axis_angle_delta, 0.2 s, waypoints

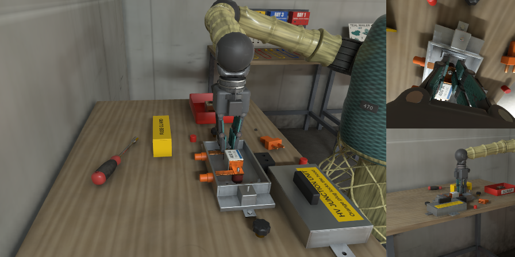R 752 -10 60, -1 0 -100, -95 32 1, 17. Base. Camera 1117 521 409, -40 -80 -44, -90 44 2

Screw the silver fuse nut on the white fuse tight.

position: -0.2 -0.4 -0.2; rotation: 0.06 -0.06 1.00 6.1; gripper: 1.9
base: 0.0 0.0 0.0
